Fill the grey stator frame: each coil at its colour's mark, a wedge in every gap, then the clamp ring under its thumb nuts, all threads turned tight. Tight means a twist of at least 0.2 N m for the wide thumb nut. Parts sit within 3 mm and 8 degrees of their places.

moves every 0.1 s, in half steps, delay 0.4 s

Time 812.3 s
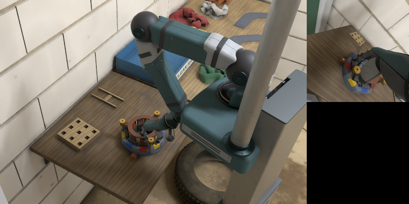C543 R512777489498600500412498547027t513526624i524567625m505569625e502647499

R500500494528458492500i500501500
R500502492539444489500
R501502490542440492500
R503502490541446496500
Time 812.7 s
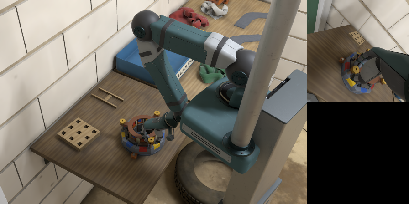C543 R512777490499600502411498545029t514525624i524568625m506569625e502647499

R502502492534460500500
R502502494521474500500t500504500i500496500m500496500
R501500498510488501500
R500500500504496501500t500504500i500496500m500496500
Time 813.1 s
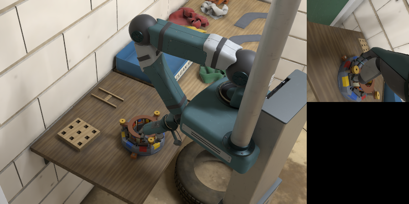C543 R512777489500596527400498509030t515524624i524569625m506569625e499650495

R502500501502498501500t500504500i500495500m500501500
Rm500501500
Rt500504500i500498500
R500500500500500500500t500500499m500498500
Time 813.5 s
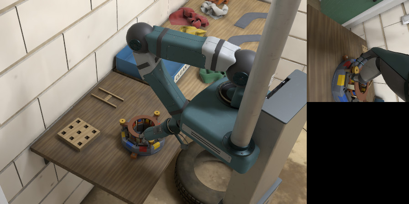C543 R512777489493590542401498488025t515527624i524567625m506567625e498654492

R500500500502498501500t501513496i499492497m500492497
Rt503525491i498486495m499486495
R500500500498502499500t504532486i497483493m499484493
R500500500494506498500t502524491i498487496m500489496
R499498502492508500500t502522492i498488496
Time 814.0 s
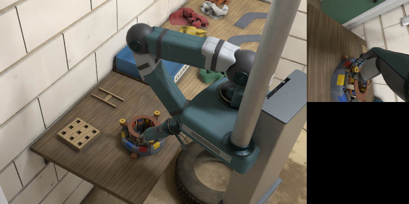C543 R512777489493590543401498487021t515530624i524564626m506568626e498655492

R499498502490510499500
R499500502488514498500
R499498504488514498500
R499498504489514501500
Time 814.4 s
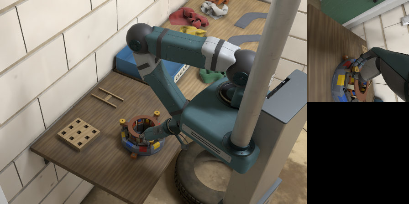C543 R512777489493590542401498488017t515532624i524562625m506565625e498654492

R499498504489514501500
R501498504487516500500t505525490i498488496m499488495
R501498504487516500500t506529488i497486495m499486494
R499498504487516500500t506531486i497484494m499484493
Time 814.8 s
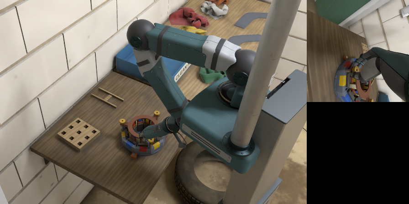C543 R512777489498594535400499497017t514531624i524562625m507566625e499651493

R501498504489516501500
R500500506489516503500
R500500506489518503500
R500498506489518503500
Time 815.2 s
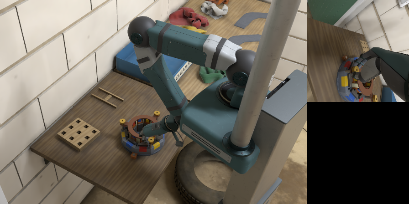C543 R512777489501596527400498508017t514532624i524562625m507566625e499649495

R500498506489518503500
R502500507489518503500
R502500509489518503500
R502498509489518503500
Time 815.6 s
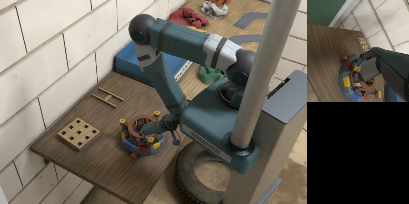C543 R512777489502598519402498520015t516533623i524560625m507566625e500648496

R502498509488520505500
R502498509488520505500
R502498509490518505500
R502500509493514504500t508530486i497487495m498482492
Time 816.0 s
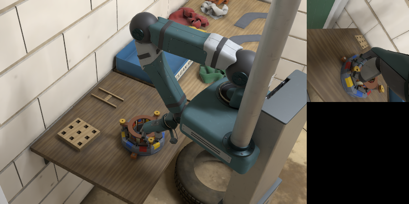C543 R512777489502599510405498532015t514533623i524560625m507566625e501647497

R503500509495510503500
R503498509498506501500
hold
Rt509530486
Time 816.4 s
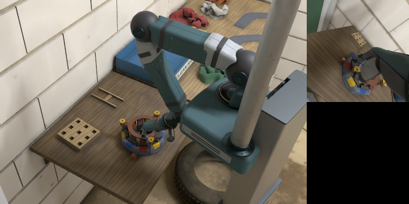C543 R512777489500600502410499543015t512533623i524559624m508567625e501647498

hold
R501500502500500500500
hold
Rt510530486
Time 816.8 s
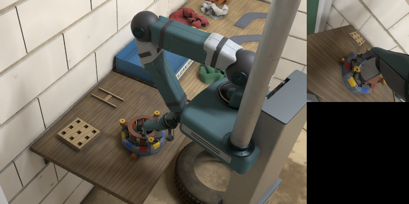C543 R512777489498600500412499547015t513533623i525559625m507567625e502647499

hold
R500500500500500500500
hold
hold
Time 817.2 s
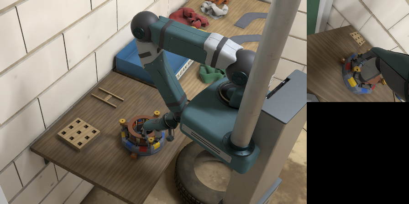C543 R512777489498600500411498546015t514533623i525559624m507567625e501647498

Rt495521491i497488496m499483494
Rt494512495
Rt493511494m499485494
R510500501t494512492i498487495m498483493
Rt495511492i498487495
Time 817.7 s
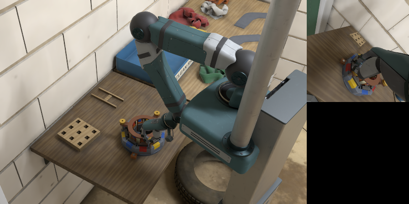C543 R510777489498600500411498546000t526550617i523555623m507563623e501647498

Rt494506495i498491497m499486495
Rt493490502i500503500m501496498
Rt491474505i501514502m501506500
Rt490471506i501516502m501508500
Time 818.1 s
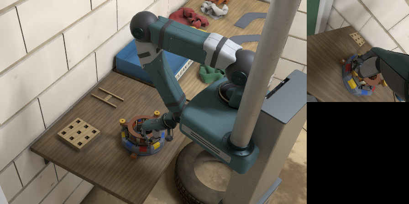C543 R510777489498600500411498546000t526551617i523556625m506562624e501647498

Rt488468508i501512502m500508501
Rt487470507i501504500
Rt493489503m500501501
Rt499502500m500499500
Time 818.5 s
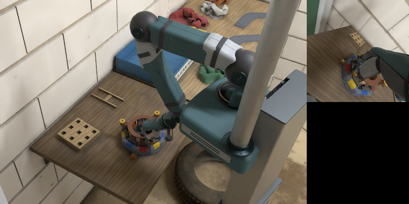C543 R510777489498600500411498546000t526548616i523560625m506563624e501647498

R501500502500502500500t501507500i500499500
R502498507500504500500
R502498507t501504500i500499499
hold
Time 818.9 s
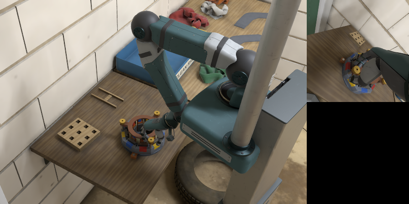C543 R512777489498600500411498546040t514516624i524571626m506571625e501647499

R500500500505494497500t501502501i500499499
R499500498512482495500
R499500496523464492500
R500502492535448490500
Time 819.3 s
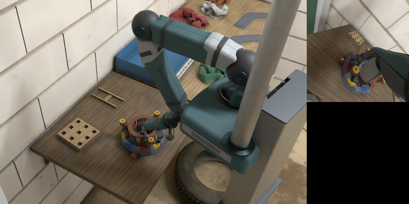C543 R512777490498600500412498548032t514523624i524570626m506570625e502647500

R501502490541440489500
R501502490543442494500
R502502492536454498500
R502502494525468499500t500503500i500498500m500498500
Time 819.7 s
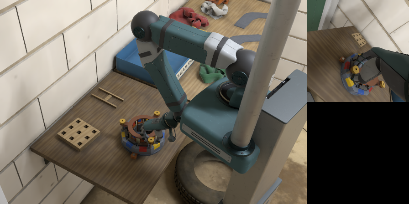C543 R512777490501600509406498535030t515524625i524569625m506570625e501647498

R501500496515484500500t500505500i500495500m500495500
R501500498506494502500t500506500m500495500
R502500499502498501500t500505500i500495500m500495500
Rt500505500i500495500m500500499
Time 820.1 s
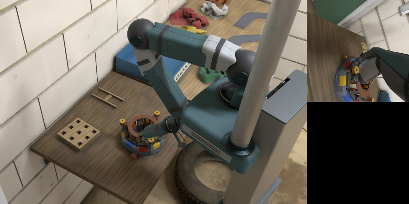C543 R512777489497593537400498496030t515525625i524569625m506570625e499652493

Rt500502499i500499500m500498499
R500500500502498501500t501515495i499494498m500491497
Rt502525490i498488495m499485494
Ri498488496m499486495
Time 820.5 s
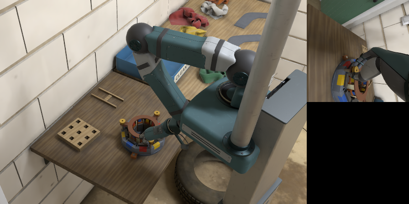C543 R512777489493590543401498488021t515529625i524565625m506567626e498654492

R500500500
R499500502498504499500
R499500502494508500500
R499498502490512499500
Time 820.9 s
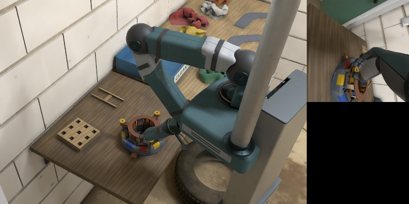C543 R512777489493590544401498486018t516532624i524563625m507566625e498655492

R499498504488512498500
R499500504488514498500
R499498504487514500500t503524491m500486494
R499498504487514500500t504527489i498487496m500485494
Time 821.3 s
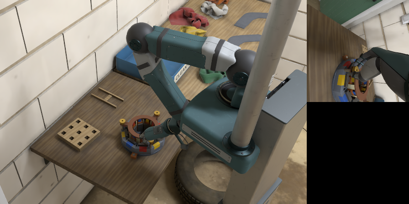C543 R512777489494591541401498490017t515532624i524563625m506566626e498654492

R499500504487514500500t505531487i497486495m500483493
R499498504487516500500t506533485i497485494m499482492
R501498504489516501500
R501500504489516501500
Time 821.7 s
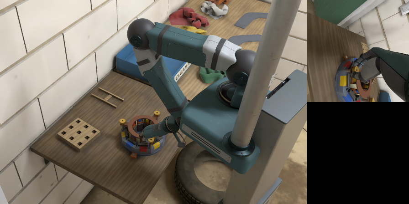C543 R512777489498594533400498500017t514532624i524562625m506565625e499651494

R500498506489516501500t508533485i497486495
R500498506487518502500
R500498506489518503500
R500500506489518503500
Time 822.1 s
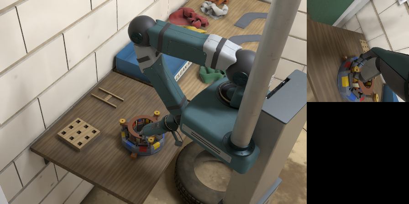C543 R512777489501597525401498511016t513532624i524561625m506565625e499649495

R502500507489518503500
R502498509489518503500
R502498509489520503500
R502500509488520505500
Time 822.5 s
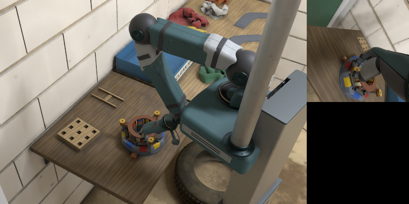C543 R512777489502599517403498523015t516533624i524561625m506565625e500648496

R502500509490520505500
R503500509490518505500
R503500509491516503500
R503500509493514502500
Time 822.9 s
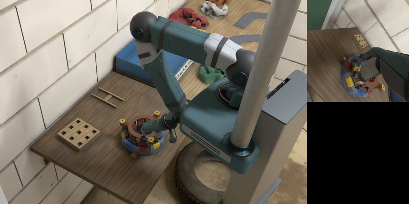C543 R512777489502600508406499535015t515533624i524560625m506566625e501647497

hold
R502500507499504502500
hold
hold
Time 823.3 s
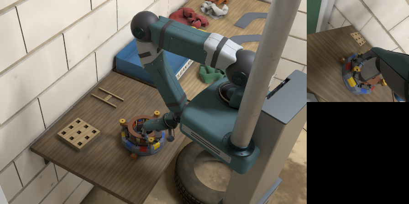C543 R512777489499600501411499545015t514533624i524560625m507566625e501647499

R501500502500500500500
hold
hold
Rt509532485m499480491
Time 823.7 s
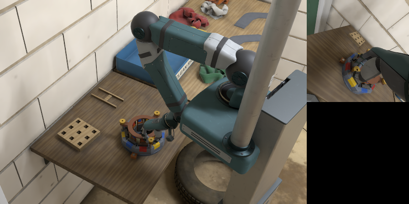C543 R512777489498600500412498547015t514533624i524560625m507566625e502647499

hold
R500500500500500500500
R500500500
hold
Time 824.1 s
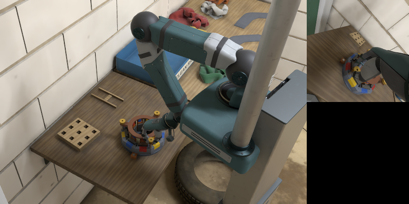C543 R511777489498600500411498546015t513533624i524559624m506566625e501648498

hold
Rt506522492i498493497m499487495
Rt501505498i500498499m500497499
Rt500498500i500502500m500501500
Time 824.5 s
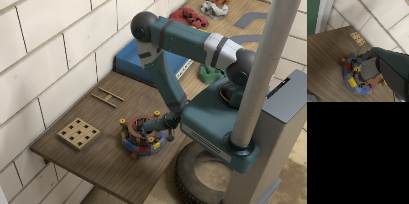C543 R511777489498600500411498546015t514533624i524559624m507566625e501648498

Rt500497500i500503500m500503500
Rt501493500i500507500m500506500
Rt501492500i500508500
Rt501494501i500508501m500502500
Rt501498501i500503501m500497500
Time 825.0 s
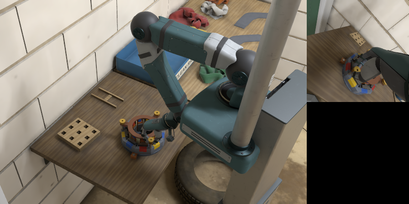C543 R511777489498600500411498546017t514531624i524560625m507567625e501648498

R501500502
R503500505500502500500t500501500
R504498507500504500500
hold
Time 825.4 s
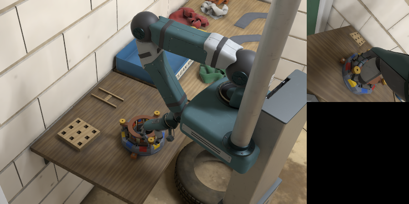C543 R511777489498600500411498546032t515524624i524569625m507573625e501648498

R499500502501498498500
R498500499507488496500
R499500498517474493500
R500500494528456490500
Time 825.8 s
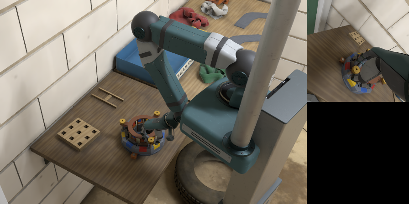C543 R512777490498600500412498548030t515524625i524569625m507569625e502647499

R501502490539442489500
R501502490544440492500
R503502490541446496500
R502502492532462499500
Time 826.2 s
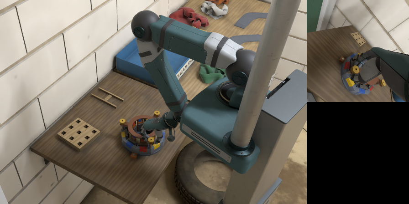C543 R512777490500600506408498539030t515524625i524569625m507569625e502647499

R502502494520476502500t500506500i500495500m500495500
hold
R500500500502496501500i500494500m500495500
Rt500505500i500494500m500500499
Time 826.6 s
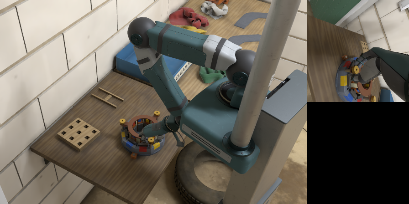C543 R512777489498594535400498499030t515524625i524569625m507569625e499651494

R502500501502498501500t500500499i500497500
Rt501510497i499495498m499494498
Rt502522492i498489496m499487496
Rt503531487i497484494m499482493
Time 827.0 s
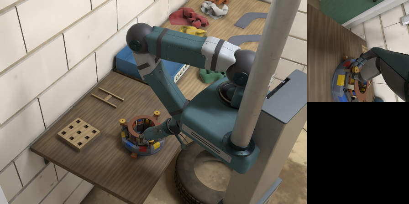C543 R512777489493590543401498488021t515529625i524565626m507566626e498655492

Rt502524491i498488496m499486495
R500500500498502499500t502526490i497487495m499485494
R499500502496504499500t503529488i497486495m499483493
R499498504492508500500t504531486i497485494m499482492
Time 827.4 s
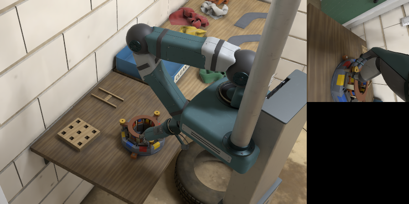C543 R512777489492590544401498487017t516532624i524562625m506565625e498655492

R499498504490512499500
R501498504488514498500t504532486
R500498506487514500500
R500498506487516500500
R500498506487516500500
